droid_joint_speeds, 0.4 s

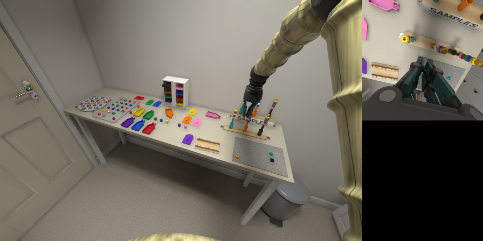R joints 136 -2 -7 85 7 -51 6, 853 -265 987, 0 0 -100, -24 -97 0, 8. Torso joints 594. Camera 136 12 1455, 78 11 -62, 14 -99 0

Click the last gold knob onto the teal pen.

[-0.19, -0.09, 0.04, -0.44, 0.02, -0.25, 0.13, 1.00, 0.000]
